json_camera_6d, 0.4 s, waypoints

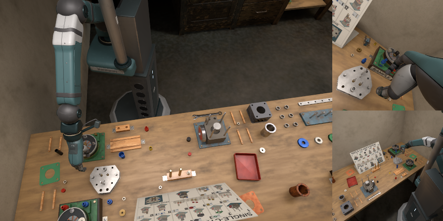R -332 212 827, 1 51 86, -6 86 -51, 24, tips 15 19 124, 15 74 126, 6 43 75. Base. Camera 1014, -1 -49 -87
{"arm": {"position": [-0.332, 0.212, 0.827], "rotation": [0.998, 0.046, -0.037, -0.058, 0.860, -0.506], "gripper": 0.024, "thumb": [0.015, 0.019, 0.124], "index": [0.015, 0.074, 0.126], "middle": [0.006, 0.043, 0.075]}, "base": [0.000, 0.000, 0.000]}

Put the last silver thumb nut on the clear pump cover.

{"arm": {"position": [-0.331, 0.212, 0.827], "rotation": [0.998, 0.042, -0.038, -0.055, 0.859, -0.509], "gripper": 0.024, "thumb": [0.016, 0.019, 0.124], "index": [0.015, 0.074, 0.125], "middle": [0.006, 0.043, 0.075]}, "base": [-0.087, -0.005, 0.111]}
